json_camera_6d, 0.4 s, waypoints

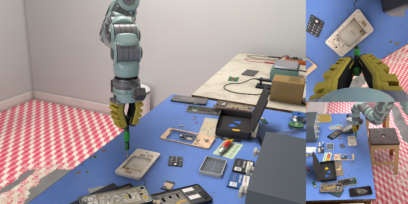R -71 53 892, -2 94 33, -81 17 -56, 7. Camera 472, 3 -94 -33
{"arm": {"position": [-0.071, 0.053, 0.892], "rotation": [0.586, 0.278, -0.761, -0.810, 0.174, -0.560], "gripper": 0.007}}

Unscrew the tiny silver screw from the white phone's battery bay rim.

{"arm": {"position": [-0.071, 0.059, 0.893], "rotation": [0.587, 0.276, -0.761, -0.809, 0.174, -0.561], "gripper": 0.001}}
